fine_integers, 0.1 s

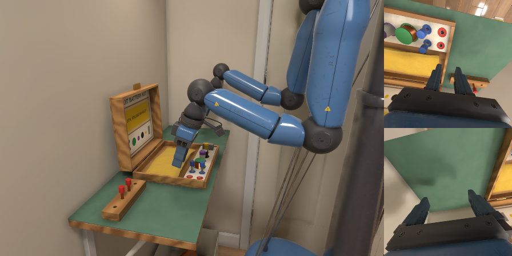R 499 -244 112, 34 3 -94, -9 100 0, 94. L 439 217 95, 29 2 -96, -9 100 0, 32. Base. Camera 174 861 430, 31 -90 -31, -94 -33 1
49896,-24387,11159,-1302,27907,229,9364,43938,21671,9472,-1336,28439,148,3236,0,0,0

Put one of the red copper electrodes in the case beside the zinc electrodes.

49874,-24352,11190,-1302,27907,225,9364,47049,25610,9284,-1343,28723,144,3236,-1,3,-2
